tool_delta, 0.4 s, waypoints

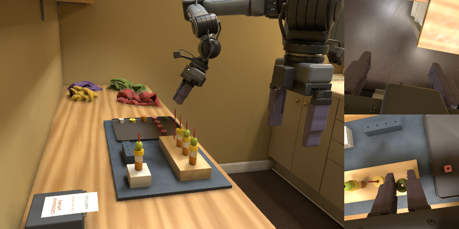R 35 267 1046, -48 87 -14, -27 0 96, 20. L 226 178 515, 0 100 0, -27 0 96, 94. Base. Camera 471, 1 30 95, 100 -4 0

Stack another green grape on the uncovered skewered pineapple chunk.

R507435515499501500499 B500500500
